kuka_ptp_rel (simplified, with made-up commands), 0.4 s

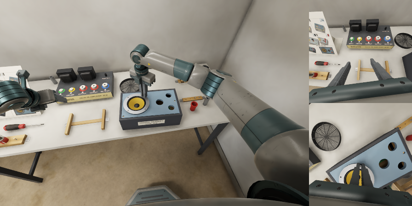R joints 67 10 -72 77 -115 98 101, 660 -6 134, 0 0 -100, -65 -76 0, 7. L joints 59 73 -70 127 -137 75 72, 585 425 211, 56 14 -82, 24 -97 0, 78. Torso joints 805. Base. Camera 131 -6 723, 61 -7 -79, -11 -99 0

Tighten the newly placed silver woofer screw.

R: PTP_REL {A1 -3.09, A2 -1.45, A3 5.57, A4 -0.37, A5 -4.67, A6 3.68, A7 33.98}
R: GRIP(0.0)
L: PTP_REL {A1 -0.06, A2 -0.01, A3 -0.03, A4 0.00, A5 -0.08, A6 -0.04, A7 0.04}
